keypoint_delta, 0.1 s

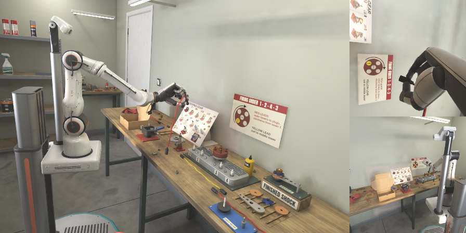R 107 283 1370, 96 23 -17, 27 -51 82, 3, tips 26 49 154, 26 82 157, 9 64 89, -15 62 79, -32 60 72. Base. Camera 681, 2 27 96, 100 -8 0

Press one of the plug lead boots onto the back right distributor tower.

R501500499501498504499503497t500507497i501492496m500500500r501500500l501500500 B527447500
